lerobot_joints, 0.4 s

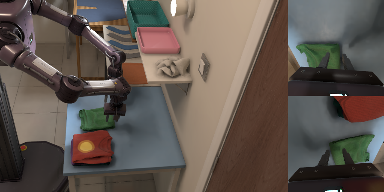R joints 62 27 -86 61 -69 -2 30, 511 -135 63, -12 22 -97, -99 -1 12, 42. L joints 62 5 -87 46 -68 -6 35, 509 -13 62, -12 -22 -97, 99 -4 -12, 42. Torso joints 830. Base. Camera 407 -1314 1203, 17 76 -63, 99 -15 9
{"right_j1.pos": 61.9, "right_j2.pos": 26.7, "right_j3.pos": -86.2, "right_j4.pos": 60.6, "right_j5.pos": -68.5, "right_j6.pos": -2.5, "right_j7.pos": 29.8, "right_grip.pos": 38, "left_j1.pos": 62.4, "left_j2.pos": 4.8, "left_j3.pos": -86.9, "left_j4.pos": 46.5, "left_j5.pos": -68.2, "left_j6.pos": -5.6, "left_j7.pos": 35.4, "left_grip.pos": 38, "t1.pos": 830.2, "forward.pos": 0.0, "left.pos": 0.0, "turn_left.pos": 0.0}

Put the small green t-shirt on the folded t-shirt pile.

{"right_j1.pos": 61.7, "right_j2.pos": 25.3, "right_j3.pos": -87.0, "right_j4.pos": 57.9, "right_j5.pos": -67.8, "right_j6.pos": -1.2, "right_j7.pos": 26.9, "right_grip.pos": 38, "left_j1.pos": 61.6, "left_j2.pos": 3.7, "left_j3.pos": -86.8, "left_j4.pos": 43.8, "left_j5.pos": -68.2, "left_j6.pos": -4.8, "left_j7.pos": 35.8, "left_grip.pos": 38, "t1.pos": 830.1, "forward.pos": 0.0, "left.pos": -0.1, "turn_left.pos": 0.0}
